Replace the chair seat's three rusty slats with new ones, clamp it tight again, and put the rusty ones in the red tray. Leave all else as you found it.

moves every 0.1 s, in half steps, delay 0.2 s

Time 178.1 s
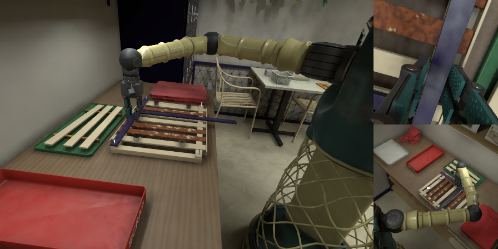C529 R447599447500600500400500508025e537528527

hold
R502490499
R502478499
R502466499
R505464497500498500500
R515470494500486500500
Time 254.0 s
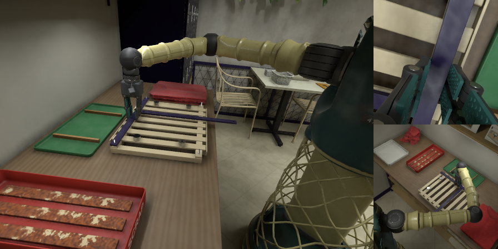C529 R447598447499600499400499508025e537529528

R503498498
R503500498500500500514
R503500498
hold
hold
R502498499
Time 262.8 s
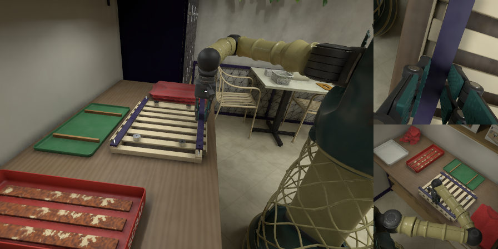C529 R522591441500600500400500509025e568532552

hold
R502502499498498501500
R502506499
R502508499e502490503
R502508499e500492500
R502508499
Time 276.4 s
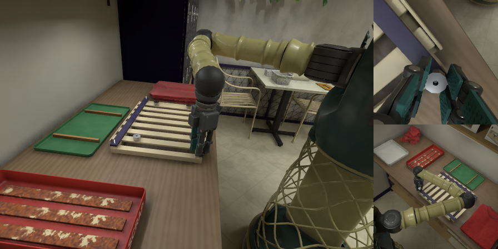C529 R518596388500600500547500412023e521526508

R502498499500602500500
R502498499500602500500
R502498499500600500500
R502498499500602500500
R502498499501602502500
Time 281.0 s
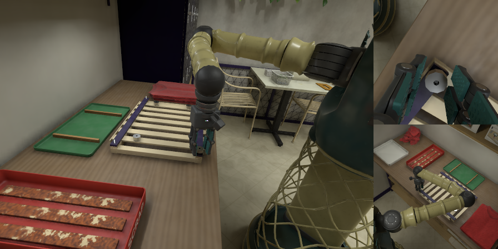C529 R518596388500600500410500457036e521523507

R502500499500398500500
R502500499500398500500
R502498499500400500500
R500498500500400500500
R500500500502398499500e498504497
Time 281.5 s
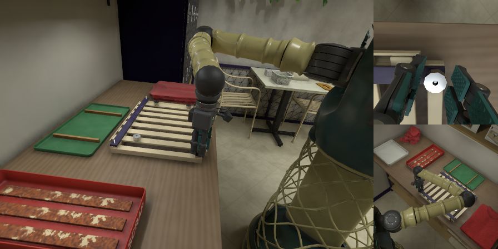C529 R518596388500600500482500402036e521523508

R502500499502400499483
R502500499500434500500
R502498499498478501500
R502498499500530500500
R502498499500576500500
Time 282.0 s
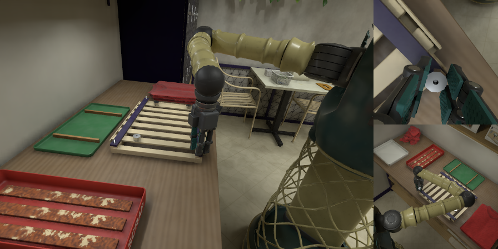C529 R517596388500600500547500412024e521523508

R502498499500598500500
R502498499500602500500
R502498499500602500500e500506500
R502498499501602502500
R502498499501602502500
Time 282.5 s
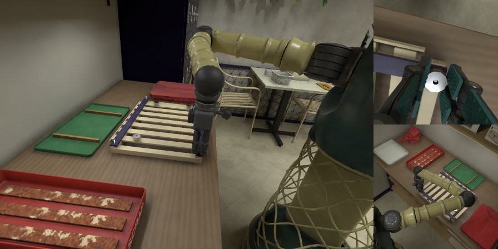C529 R517596388500600500466500406024e521523508

R502498499500602500500
R502498499500602500500
R502498499501602502500
R502498499501602502500
R502498499498602501500e502504503
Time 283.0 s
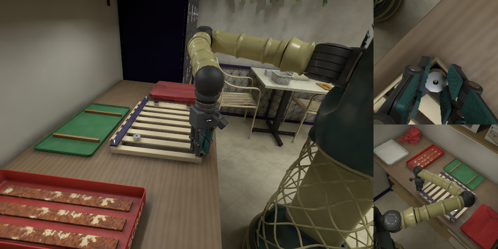C529 R517596388500600500407500464024e521523507

R502498499498602501500
R502498499501600502500
R502498499501602502500
R502498499501602502500
R502498499500602500500e501506504
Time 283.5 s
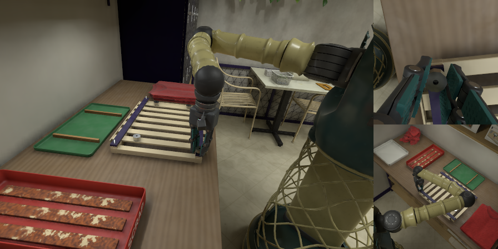C529 R517596388500600500422500563024e521523507

R502498499500602500500
R502498499501602502500
R502498499501602502500
R502498499501602502500
R502498499501602502500
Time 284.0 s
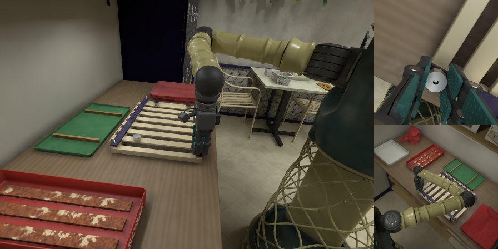C529 R517596388500600500506500600023e521523507

R502498499500602500500
R502498499500602500515e501506504
R502498499500576500513
R502498499501536502500
R502498499500484500500
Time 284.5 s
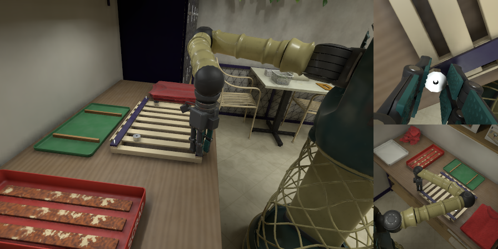C529 R517596388500600500578500563030e521524508

R502500499500434500500
R502500499500406500500
R502500499500398500500
R500498500500398500500
R500498500500398500500
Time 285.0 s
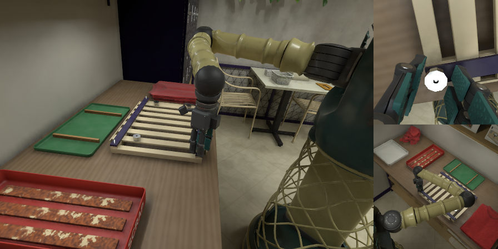C529 R518596388500600500545500589037e521523507

R502498499500398500500e499508498
R502500499500400500500
R500502500500400500500
R500498500500398500500
R502498499502398499500
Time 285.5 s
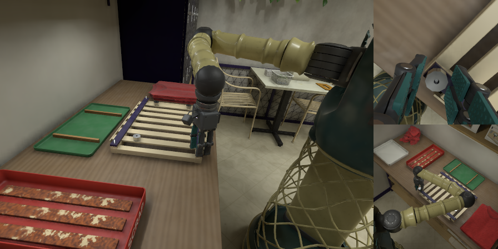C529 R518596388500600500453500588037e521524507

R502498499502398499500
R502500499500398500500
R502500499499398498500
R500500500499398498500
R500498500500400500500e501506502
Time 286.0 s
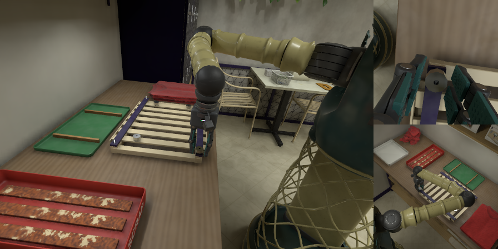C529 R518596388500600500400500504037e521523507

R502498499500400500500
R502498499500398500500
R500498500500398500500
R502500499500400500500
R502500499500398500500
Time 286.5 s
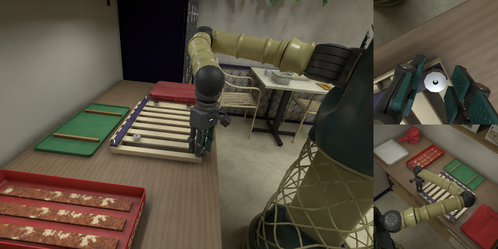C529 R518596388500600500439500421037e521523508

R502500499500398500500
R500500500502398499500e498504501
R500498500500398500500
R502500499500418500500
R502500499500458500500
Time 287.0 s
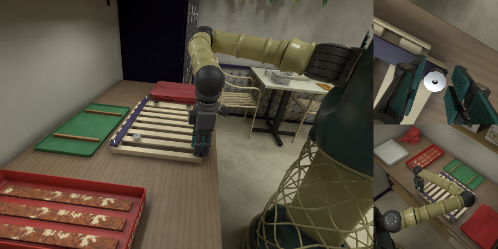C529 R518596388500600500520500402037e521523507

hold
hold
R500498500501502502483
R502500499501508502500
R502500499500544500500
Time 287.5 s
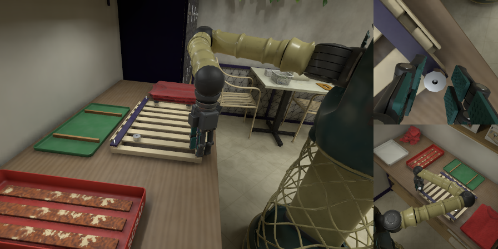C529 R518596388500600500546500411037e521523507

R502500499500582500500
R502500499500598500500
R502500499500602500500
R502500499500602500500e501506504
R502500499500602500500
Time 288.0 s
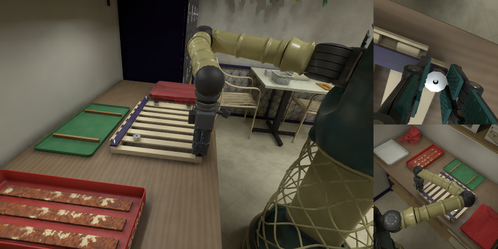C529 R517596388500600500479500402024e521523507

R502500499500602500500
R502500499501602502500
R502500499501602502500
R502500499498602501500
R502500499498600501500
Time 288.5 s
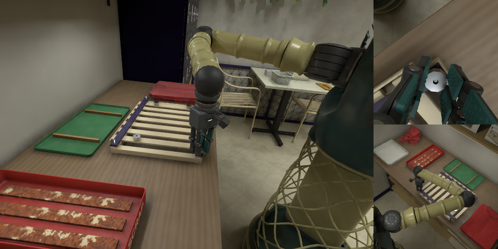C529 R517596388500600501408500461024e521523507

R502500499500602500500e501506504
R502500499500602500500
R502498499500602500500
R502498499501602502500
R502498499501600502500
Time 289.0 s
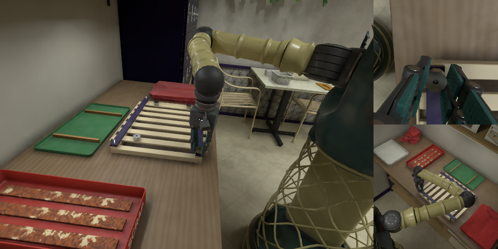C529 R517596388500600500410500544024e521524508

R502498499500600500500
R502498499500602500500
R502498499501602502500e498508501
R502498499501602502500
R502498499500602500500
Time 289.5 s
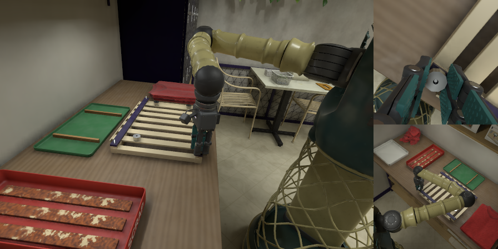C529 R517596388500600500483500599024e521523507

R502498499500602500500
R502498499501602502500
R502498499501598502514
R502498499500568500512
hold
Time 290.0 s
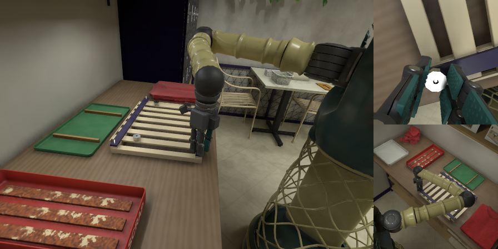C529 R517596388500600500576500565025e521523507

R502500499500472500500
R502500499500426500500
R502500499500404500500
R501500502500398500500e501504502
R500498500500398500500
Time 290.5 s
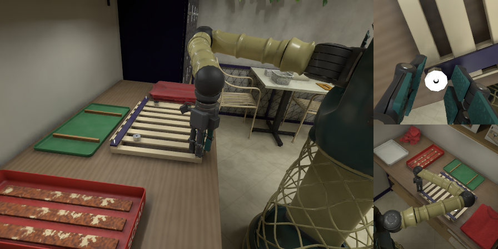C529 R518596388500600500552500586036e521523507

R500498500500398500500
R502500499500398500500
R502500499500398500500
R502498499500400500500e500502500
R500498500500398500500
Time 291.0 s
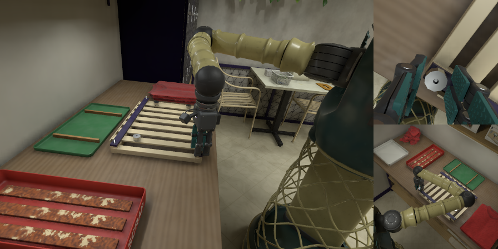C529 R518596388500600500460500592036e521523507

R500500500500398500500
R502498499500398500500
R502498499502398499500
R502500499502398499500e498506501
R502500499500398500500
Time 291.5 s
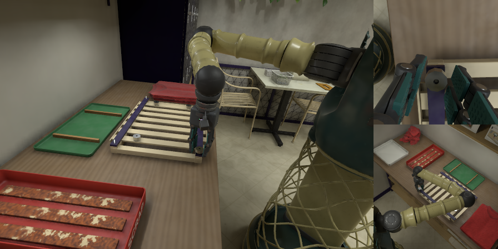C529 R518596388500600500405500530036e521523508

R500500500499400498500
R500498500500400500500
R502500499500398500500
R502500499500398500500
R500498500500398500500
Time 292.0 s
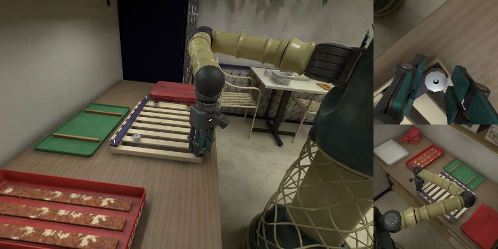C529 R518596388500600500426500432036e521523508

R500498500500398500500
R502500499502402499483e498506501
R502500499502434499500
R502500499500478500500
R502500499500530500500
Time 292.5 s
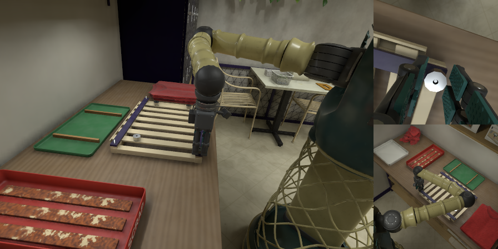C529 R518596388500600500499500400025e521523508

R502500499500574500500
R502500499500598500500
R502500499500604500500
R502500499501600502500
R502500499501602502500
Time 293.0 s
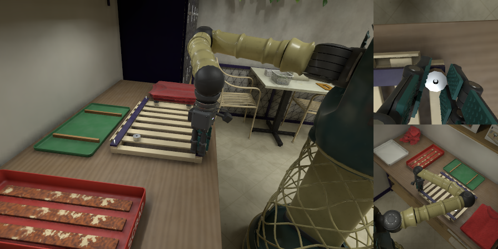C529 R517596388500600500442500418024e521523507

R502500499500602500500
R502498499498602501500e501506502
R502498499498602501500
R502498499500602500500
R502498499500602500500
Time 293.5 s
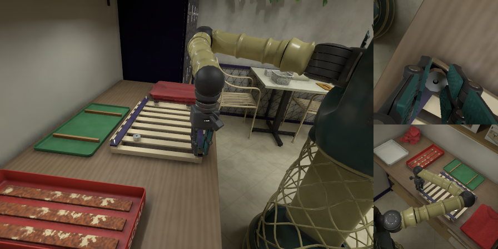C529 R517596388500600500401500490024e521523507

R502498499501600502500
R502498499501602502500
R502498499499602503500e500508500
R502498499499602503500
R502498499500602500500
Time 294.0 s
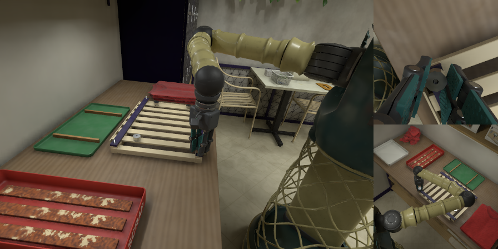C529 R517596388500600500441500581024e521524507

R502498499500602500500
R502498499500602500500
R502498499500602500500
R502498499500602500500
R502498499501600502500
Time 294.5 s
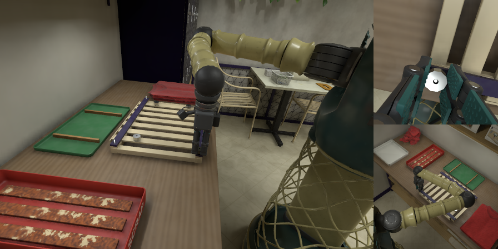C529 R517596388500600500523500597024e521524508

R502498499501598502514
R502498499500568500512
R502498499500530500500
hold
hold
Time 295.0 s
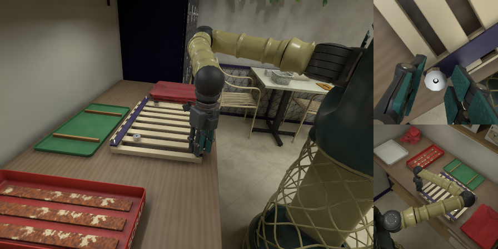C529 R518596388500600500585500553036e521523507

hold
hold
R502500499500458500500e499510503
R502500499500416500500
R500502500500398500500
R500500500500398500500
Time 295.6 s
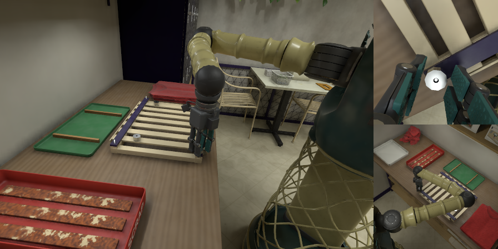C529 R518596388500600500572500569036e521524507

R502500499500400500500
R502500499500398500500
R502500499500398500500
R502500499500398500500
R500500500500400500500e501504502
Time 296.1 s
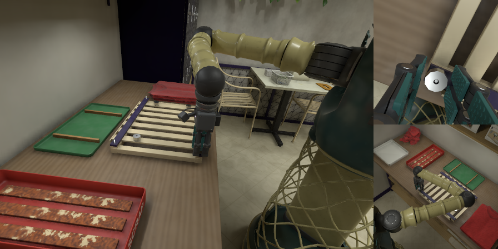C529 R518596388500600500485500599036e521523507

R500500500502400499500
R501500502502398499500
R502498499500398500500
R502500499499398498500
R502498499500398500500
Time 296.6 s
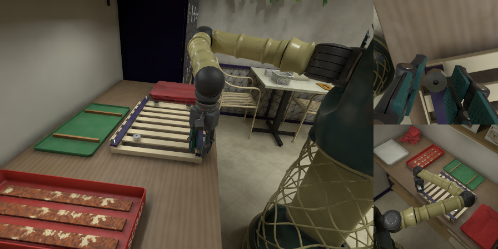C529 R518596388500600500411500546036e521523507

R500498500500398500500e500508500
R500500500502400499500
R500502500502400499500
R502498499500398500500
R502498499500398500500
